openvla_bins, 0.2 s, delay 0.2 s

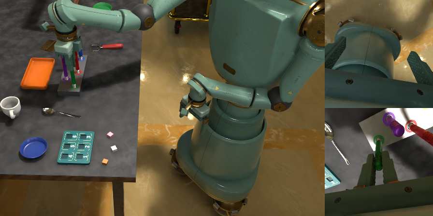R -320 -150 1212, -7 69 72, 18 -70 69, 13. L 122 62 1415, -7 70 72, -65 -57 50, 110. Camera 1712, 7 -69 -72

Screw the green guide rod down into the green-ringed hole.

129 128 128 123 186 189 55 128 128 128 128 128 128 255
